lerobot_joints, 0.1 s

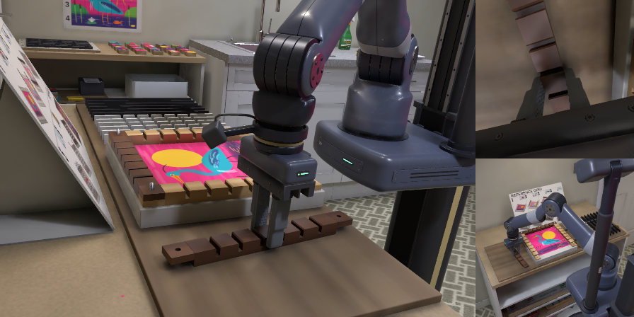R joints -40 57 64 0 59 31, 488 364 32, 0 0 -100, 17 -99 0, 29. Torso joints 534. Base. Camera 740 858 329, -35 -87 -34, -94 34 9
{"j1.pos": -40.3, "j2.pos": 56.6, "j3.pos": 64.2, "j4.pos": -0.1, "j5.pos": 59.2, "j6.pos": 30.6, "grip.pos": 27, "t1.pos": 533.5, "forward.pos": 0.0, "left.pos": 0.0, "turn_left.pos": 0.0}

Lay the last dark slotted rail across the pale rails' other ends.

{"j1.pos": -40.1, "j2.pos": 53.4, "j3.pos": 64.8, "j4.pos": 0.0, "j5.pos": 61.4, "j6.pos": 29.8, "grip.pos": 0, "t1.pos": 533.6, "forward.pos": 0.1, "left.pos": 0.0, "turn_left.pos": 0.0}
